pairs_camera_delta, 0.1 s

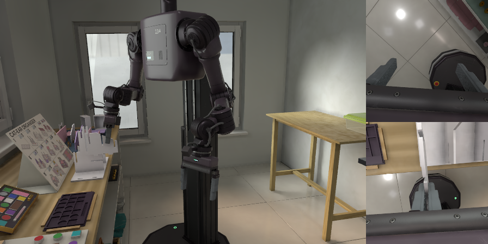R -337 82 1193, -17 97 19, -18 -22 96, 4. L 48 227 879, -8 99 9, -77 -12 63, 110. Base. Camera 1251, -3 -97 -22

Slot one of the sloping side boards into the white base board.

R: position x=-37 y=+33 z=-5 rotation rx=-0.1 ry=-0.1 rz=+0.3 grip=-4 | L: position x=+0 y=+0 z=+0 | base forward=+0 left=+0 turn_left=+0.0
